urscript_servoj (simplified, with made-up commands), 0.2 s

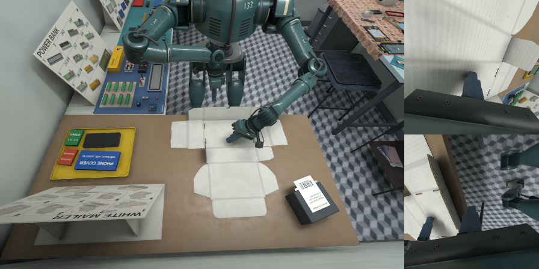R joints 90 28 -105 133 -114 80 18, 320 -60 71, 23 4 -97, -97 -1 -23, 0. L joints 69 24 -84 75 -84 57 -137, 524 2 15, 2 -56 -83, 1 -83 56, 0. Torso joints 362. Base. Camera 919 -165 726, -51 5 -86, 4 100 4
right: servoj([1.5788, 0.4887, -1.8365, 2.3163, -1.9862, 1.4008, 0.3058])
right: rq_move(255)
left: servoj([1.1992, 0.4200, -1.4671, 1.3103, -1.4682, 0.9869, -2.3882])
left: rq_move(255)
set_torso([0.362])
set_base([0.000, 0.000, 0.0000])

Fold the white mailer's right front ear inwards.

right: servoj([1.6113, 0.6268, -1.8261, 2.3539, -1.8509, 1.4057, 0.1666])
left: servoj([1.1843, 0.4047, -1.4803, 1.2872, -1.4720, 0.9885, -2.3948])
set_torso([0.361])
